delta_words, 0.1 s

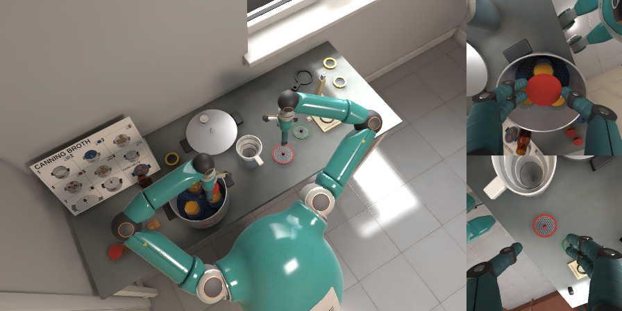R 133 1209 621, 0 100 0, -1 0 100, 69, tips 0 -44 145, 12 43 147, -12 43 147. L -149 1221 403, -1 100 0, 1 0 -100, 51, tips 0 35 145, 12 -34 146, -12 -34 147. Base. Camera 1424, -5 92 40, 100 5 0

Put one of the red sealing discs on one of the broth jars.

R open 1t500500500m500500500 L right 3 down 37 tipright 1 close 15t500494499i500504499m500504499 B500500500
